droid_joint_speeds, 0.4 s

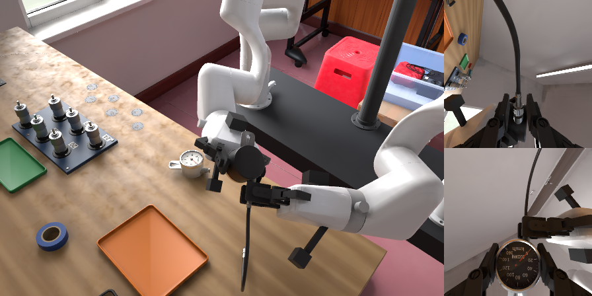R joints 55 12 -27 137 154 81 -5, 528 43 238, 51 81 29, -70 59 -40, 58. L joints 3 3 9 149 147 80 -45, 545 99 222, 68 -69 24, 21 50 84, 27. Camera 881 355 730, -51 -52 -69, -71 70 0

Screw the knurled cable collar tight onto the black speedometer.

[-0.05, 0.00, -0.10, -0.12, -0.43, -0.07, -0.04, 0.45, -0.03, -0.17, -0.04, -0.11, -0.40, -0.43, 0.30, 0.70]
